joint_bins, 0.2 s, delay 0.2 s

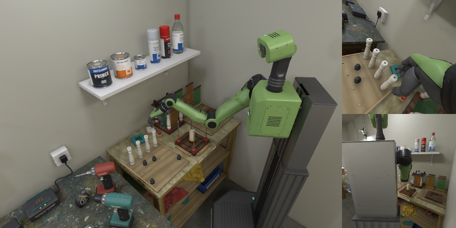R joints 38 0 86 -88 4, 657 -157 200, -1 3 -100, 100 -6 -2, 41, tips 15 19 124, 24 75 125, 7 75 125, -10 40 66. Torso joints 731. Base. Camera 337 881 1067, 17 -79 -58, -98 -17 -5

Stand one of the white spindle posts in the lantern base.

129 128 125 129 128 109 128 128 128 128 128 128 128 128 128 128 128 128 128 128 128 128
